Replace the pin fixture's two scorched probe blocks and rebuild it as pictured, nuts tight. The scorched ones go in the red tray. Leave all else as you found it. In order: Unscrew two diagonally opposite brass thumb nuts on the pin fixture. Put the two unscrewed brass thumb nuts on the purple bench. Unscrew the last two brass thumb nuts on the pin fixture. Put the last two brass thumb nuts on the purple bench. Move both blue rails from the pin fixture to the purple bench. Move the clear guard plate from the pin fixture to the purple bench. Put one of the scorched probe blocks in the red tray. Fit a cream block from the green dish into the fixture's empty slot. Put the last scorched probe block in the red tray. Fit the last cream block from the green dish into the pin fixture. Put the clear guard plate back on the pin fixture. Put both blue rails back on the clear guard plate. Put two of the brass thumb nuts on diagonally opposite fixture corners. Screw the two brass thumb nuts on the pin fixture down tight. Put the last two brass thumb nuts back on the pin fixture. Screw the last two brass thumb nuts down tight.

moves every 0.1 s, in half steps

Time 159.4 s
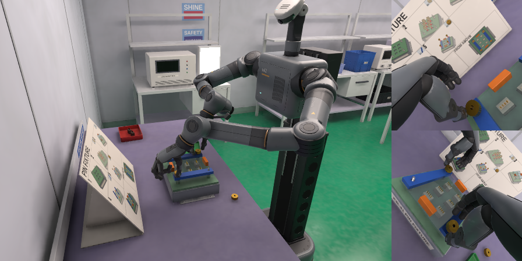C525 R502640496500600501419500441040t517519624i526575625m506575625r487540567e512596602 L474642450501600500599499513046t510487623i526425625m506425625r487460566e585591426

L488496544t500490499
R500498508 L503496548t505491500
L518498539
L530498523t508505502e517496489
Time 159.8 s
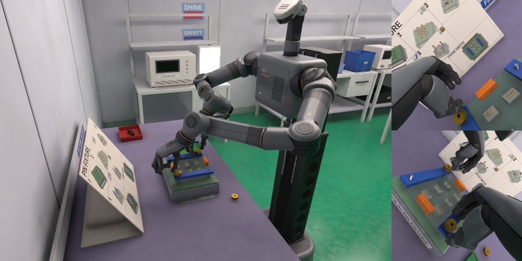C525 R501640497500600500419500441040t517519624i526575625m506575625r487540567e512596603 L475641458500600500599500512029t512470621i526425625m506425625r487460566e583593428

L532500495t508509502
R503500497 L527504471t507513503
L514506458t503516503
R503500495 L502508453t497519503
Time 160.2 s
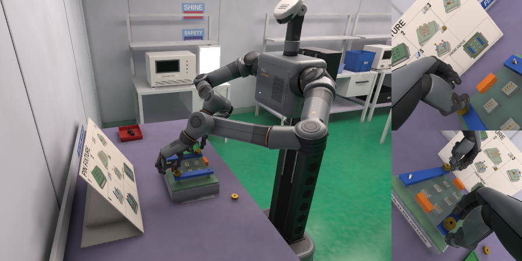C525 R501640498500600500419500441040t517519624i526575625m506575625r487540567e512597603 L477640455499600501599501511028t529470622i526425625m506425625r487460566e587591425

R503498495 L491510459498498498500t494522503
L483510467t489522502
L481510483t485520501
R502502492 L484512498t482516500
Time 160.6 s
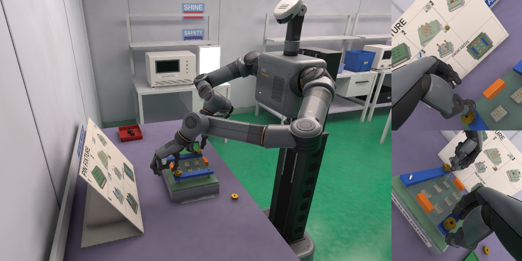C525 R501640498500600500419500441040t517519624i526575625m506575625r487540567e512597602 L473640454500600501599500513044t530486624i526425625m506425625r487460566e584591427

L481512496t481512500
R500500498 L479510493t482507500
R498500500 L493510513t482502499
L515508534t483497499
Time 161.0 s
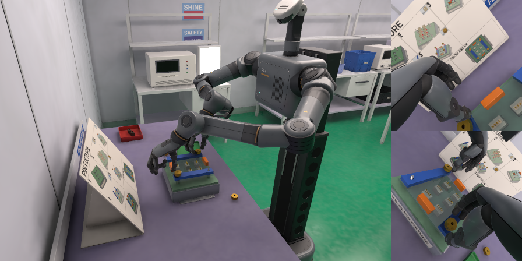C525 R501640497500600500419500441040t517519624i526575625m506575625r487540567e512597602 L470641457500600500599500514049t514490624i526425625m506425625r487460566e580592429

R500500498 L542508532t486496498
L558506513t493498499
R502498502 L554500478t496499499
L544500453500502500500t500498500e547482472
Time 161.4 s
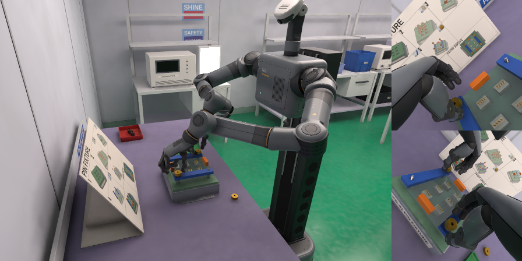C525 R502640497500600500419500441040t517519624i526575625m506575625r487540567e512597602 L481641457500600500599500513044t506486623i526425625m506425625r487460566e588593426

L523502464t508497501e531482480
L505502487t510496501
Lt509497501
L500498502
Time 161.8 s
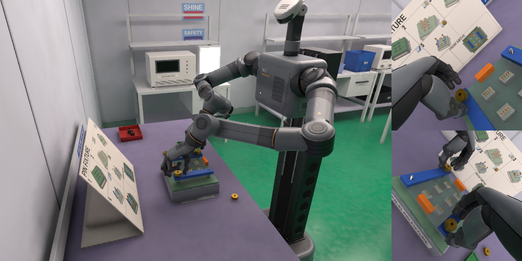C525 R501640497500600500419500441040t517519624i526575625m506575625r487540567e512596603 L483642454500600500599500512041t516482624i526425625m506425625r487460566e591591423

hold
R502500498
R501502496 L501500494
R501502494 L501502494
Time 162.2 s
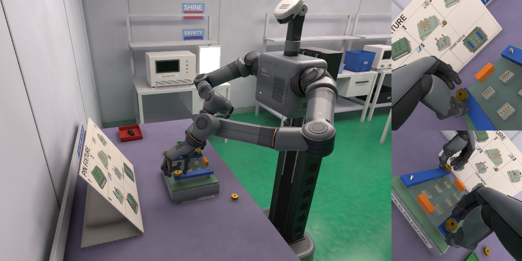C525 R501640497500600500419500441040t517519624i526575625m506575625r487540567e512597602 L483641453500600500599500512040t517482624i526425625m506425625r487460566e591591423

R501502496 L501502496
hold
hold
hold
R492500488 L487500503
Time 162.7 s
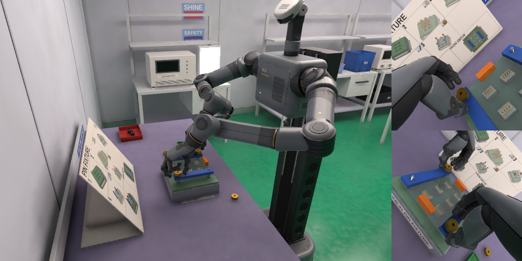C525 R501640496500600500419500441040t517519624i526575625m506575625r487540567e512597602 L483642453500600500599500512040t517482624i526425625m506425625r487460566e592591423

R485500476 L473500502
R491500469 L474500488
R497498467 L482500473
R489498467t502507500 L477500476t500492499
